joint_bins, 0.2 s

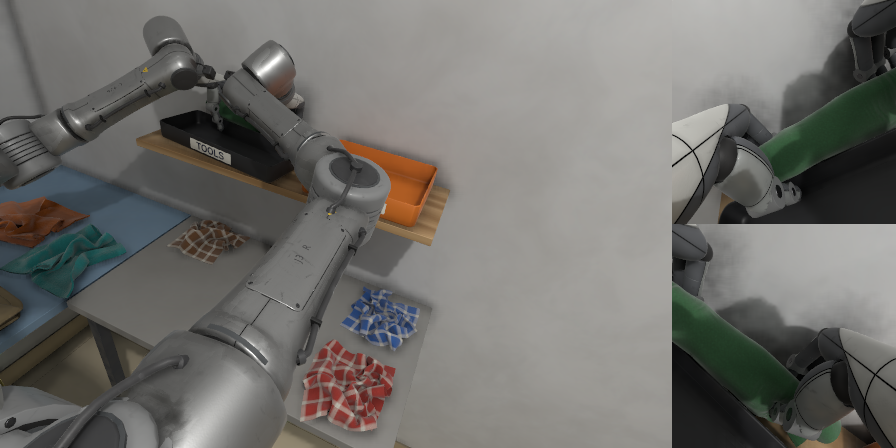R joints 91 22 -65 67 53 -72 63, 830 65 388, 12 8 -99, 99 9 13, 0, tips 17 40 133, 25 59 135, 7 53 136, -12 55 130. L joints 67 39 -31 86 42 -87 42, 816 216 389, 12 -6 -99, -99 0 -12, 4, tips 16 -33 135, 24 -56 135, 7 -51 135, -12 -54 132. Torso joints 762. Base. Camera 62 -352 752, 78 25 -57, 38 -91 13

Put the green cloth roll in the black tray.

128 128 128 128 128 128 128 1 128 128 127 128 128 128 128 128 128 128 128 128 128 128 128 128 128 128 128 1 128 132 129 129 126 128 128 126 128 128 127 129 128 128 128 128
